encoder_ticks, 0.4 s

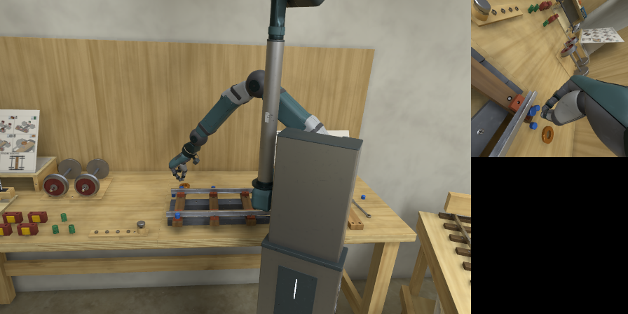R joints -89 45 95 7 -29, 78 621 119, 29 -1 -96, -36 93 -11, 0, tips 14 41 124, 18 51 125, 6 45 64. Torso joints 703. Base. Camera -1066 -182 781, 84 39 -37, 44 -90 4
1040,2557,3129,2125,1721,0,14,41,124,18,51,125,6,45,64,703,0,0,2048

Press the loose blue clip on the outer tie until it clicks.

1040,2565,3129,2118,1721,1,15,43,123,17,49,125,6,44,66,703,0,0,2048
